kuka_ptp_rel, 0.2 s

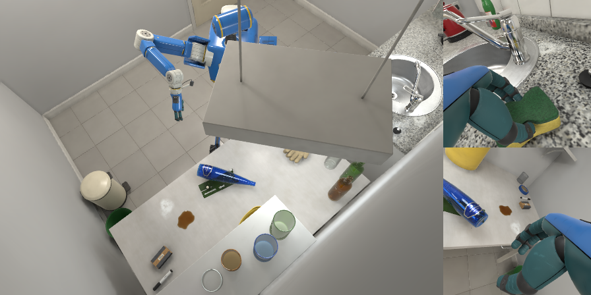R joints 141 91 -122 123 -88 62 -123, 510 -243 1105, 0 0 -100, 100 0 0, 48, tips 15 15 124, 21 78 126, 4 79 125. L joints -1 79 24 50 32 -75 89, 314 920 931, 30 21 -93, 57 -82 0, 39, tips 16 -23 124, 21 -74 125, 4 -80 125. Torso joints 535. Base. Camera 1354 191 2451, -43 -12 -89, -11 99 -8

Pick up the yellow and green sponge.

R: GRIP(48.6)
L: PTP_REL {A1 -0.30, A2 0.28, A3 0.41, A4 0.40, A5 0.18, A6 -0.49, A7 -0.06}
L: GRIP(0.0)
L: SET_thumb({thumb_x 1.1, thumb_y -7.5, thumb_z -4.1})
L: SET_index({index_x -0.2, index_y 8.5, index_z -2.6})
L: SET_middle({middle_x 0.0, middle_y 7.1, middle_z -0.9})
